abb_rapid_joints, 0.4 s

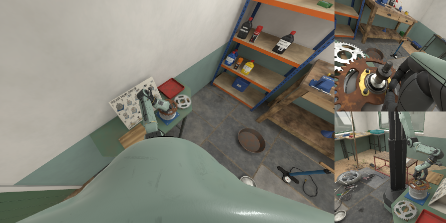R joints -14 26 67 -41 -105 114, 636 -18 141, 11 -11 -99, -25 -97 8, 0, tips 22 42 129, 24 70 131, 8 53 80, -13 49 73. Torso joints 807. Base. Head -3 58. Camera 99 -4 973, 53 -3 -85, -5 -100 0
MoveAbsJ [-13.5,26.5,66.6,-41.0,-104.7,113.6], vmax, fine, tool0;
g_MoveTo 0.2;
Set_thumb [22.2,41.8,128.8];
Set_index [24.2,69.6,131.0];
Set_middle [8.2,52.6,80.4];
Set_ring [-13.3,48.8,72.5];
Set_torso [807.0];
Set_base [0.0,0.0,0.0];
Set_head [-3.1,58.1];

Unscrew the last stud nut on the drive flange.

MoveAbsJ [-12.5,15.3,83.4,-41.5,-89.4,88.3], vmax, fine, tool0;
g_MoveTo 0.0;
Set_thumb [23.3,51.8,123.9];
Set_index [26.0,60.4,126.0];
Set_middle [8.2,53.6,77.4];
Set_ring [-13.3,50.6,68.5];
